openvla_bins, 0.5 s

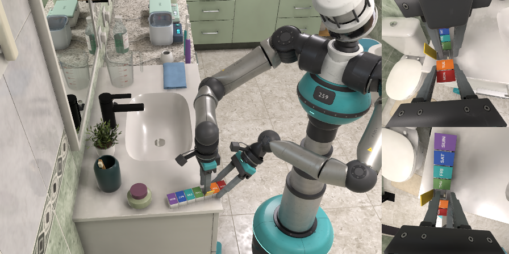R 45 188 1244, 0 75 66, -31 -63 71, 25. L 86 198 1254, -67 68 30, -31 -62 72, 41. Camera 1868, 0 -75 -66

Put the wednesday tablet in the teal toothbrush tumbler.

128 131 131 128 129 129 41 128 128 128 128 128 128 99
